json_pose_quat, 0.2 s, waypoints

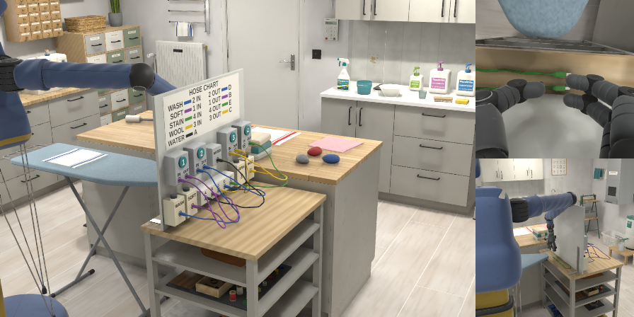R 801 -596 103, 1 -7 -100, 97 23 0, 27, tips 0 -25 159, 15 24 160, -15 24 160. Base. Camera -1026 -2722 1134, 67 67 -32, 70 -71 -2
{"arm": {"position": [0.801, -0.596, 0.103], "rotation": [0.026, 0.619, 0.785, -0.023], "gripper": 0.027, "thumb": [0.000, -0.025, 0.159], "index": [0.015, 0.024, 0.160], "middle": [-0.015, 0.024, 0.160]}, "base": [0.000, 0.000, 0.000]}

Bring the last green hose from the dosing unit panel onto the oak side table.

{"arm": {"position": [0.800, -0.613, 0.041], "rotation": [0.025, 0.619, 0.785, -0.023], "thumb": [0.000, -0.026, 0.159]}, "base": [0.000, 0.000, -0.001]}
